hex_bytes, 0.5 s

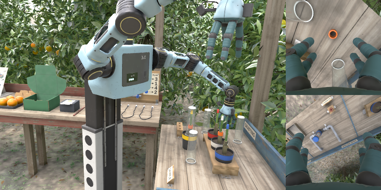R 222 37 605, 0 100 0, 60 0 80, 112, tips 19 -66 131, 19 66 131, -19 66 131, -19 -66 131. L 521 517 1286, -5 100 9, 91 1 42, 76, tips 19 46 131, 19 -46 131, -19 -46 131, -19 46 131. Base. Camera 592, 1 25 97, 100 -3 0

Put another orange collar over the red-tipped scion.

7FB7FF8038008008000008008008008008008008008008008008008007FB80586A8057EB77C51B800800800800800800800800800800800800800800800
